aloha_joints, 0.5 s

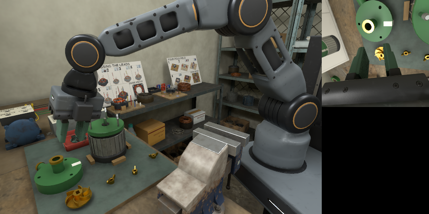R joints 4 31 77 -3 51 -117, 641 -48 1064, 34 -7 -94, -86 -42 -28, 30. Torso joints 499. Base. Camera 546 368 1259, -26 -90 -34, -96 29 -2
[0.069, 0.547, 1.352, -0.058, 0.897, -2.036, 0.32, 0.499, 0.000, 0.000, 0.000]

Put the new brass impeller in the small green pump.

[-0.041, 0.766, 1.117, -0.002, 1.256, -1.957, 0.32, 0.499, 0.000, 0.000, 0.000]
